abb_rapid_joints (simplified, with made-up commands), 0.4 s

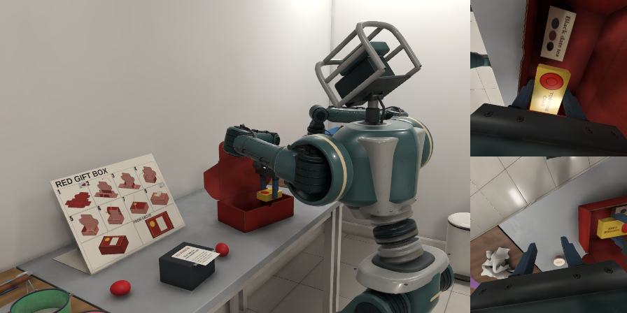R joints 100 58 -90 113 91 -92 55, 443 -248 966, 14 -1 -99, 0 100 -1, 48. L joints 97 -1 -104 69 101 -80 -24, 491 -57 877, 1 1 -100, 100 -3 1, 53. Torso joints 331. Base. Camera -602 1022 1390, 75 -62 -23, -64 -76 -2
T_ROB_R: MoveAbsJ [99.8,58.0,-89.5,113.1,91.3,-91.6,54.9], v10, fine, tool0;
T_ROB_R: g_MoveTo 48.1;
T_ROB_L: MoveAbsJ [96.7,-0.7,-104.4,68.7,100.9,-79.7,-24.0], v10, fine, tool0;
T_ROB_L: g_MoveTo 52.9;
Set_torso [331.4];
Set_base [0.0,0.0,0.0];

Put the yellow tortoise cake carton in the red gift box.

T_ROB_R: MoveAbsJ [100.2,58.0,-89.2,113.0,91.7,-92.1,54.9], v10, fine, tool0;
T_ROB_L: MoveAbsJ [91.3,-2.0,-109.4,67.0,98.3,-73.1,-23.9], v200, fine, tool0;
T_ROB_L: g_MoveTo 49.4;
Set_torso [327.4];
